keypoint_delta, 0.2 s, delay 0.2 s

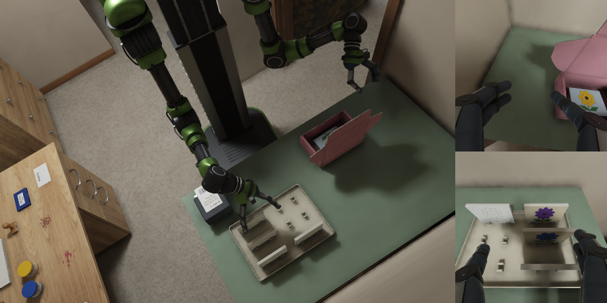R -110 1202 319, 36 71 -60, -83 -6 -56, 126, tips 0 -75 146, 12 74 147, -12 74 147. L 338 1161 823, 43 64 -64, -83 0 -56, 60, tips 0 39 145, 12 -38 146, -12 -38 146. Base. Camera 2189, -17 88 44, 98 19 0

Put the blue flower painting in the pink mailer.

R486508451500500498499499499i500500500m500499500 L500500500496500497504500502t500500500i500500500m500500500 B500500500
